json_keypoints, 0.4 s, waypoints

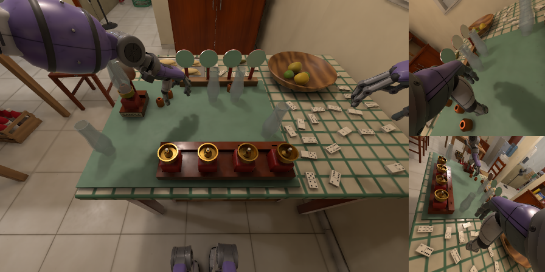R 434 -419 223, 0 1 -100, 58 81 0, 69, tips 15 4 124, 24 89 125, 6 89 125, -10 40 66. L 603 98 111, 0 0 -100, -66 75 0, 69, tips 15 -5 124, 24 -89 125, 6 -88 125, -10 -41 66. Base. Head 0 56. Camera 174 0 482, 57 0 -82, 0 -100 0
{"right": {"points": [434.5, -420.0, 342.9, 408.2, -455.4, 222.7, 460.0, -382.7, 223.1], "thumb": [14.8, 4.4, 124.3], "index": [23.7, 88.8, 125.2], "middle": [6.4, 88.8, 125.4], "ring": [-9.8, 40.1, 65.9]}, "left": {"points": [603.3, 97.9, 231.2, 574.3, 131.3, 111.2, 632.5, 64.5, 111.2], "thumb": [15.4, -4.9, 124.4], "index": [23.7, -88.7, 125.4], "middle": [6.4, -88.3, 124.9], "ring": [-9.8, -40.6, 65.6]}, "base": [0.0, 0.0, 0.000], "head": [-0.001, 0.970]}

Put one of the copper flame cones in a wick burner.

{"right": {"points": [435.5, -419.8, 342.6, 409.1, -455.2, 222.5, 460.8, -382.5, 222.8], "thumb": [15.1, 4.1, 124.4], "middle": [6.3, 89.6, 125.6], "ring": [-9.8, 40.1, 66.1]}, "left": {"points": [604.2, 98.2, 230.6, 574.9, 131.8, 110.7, 633.3, 64.6, 110.6], "thumb": [15.1, -4.3, 124.5], "index": [23.9, -88.1, 125.5], "middle": [6.4, -88.5, 124.9], "ring": [-9.8, -40.6, 65.7]}, "base": [48.9, 41.8, -0.004], "head": [-0.002, 0.968]}
